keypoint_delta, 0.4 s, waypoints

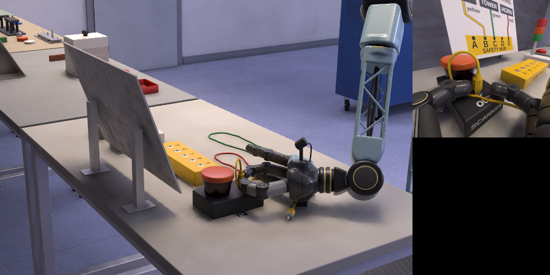R 84 589 1420, -99 5 15, 15 0 99, 30, tips 0 -28 158, 30 123 159, 0 25 160, -30 127 155. Camera 647, 0 33 95, 100 0 0

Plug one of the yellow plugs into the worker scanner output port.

R539464500502519511504519502t500501500i500503497m500499500r500500499
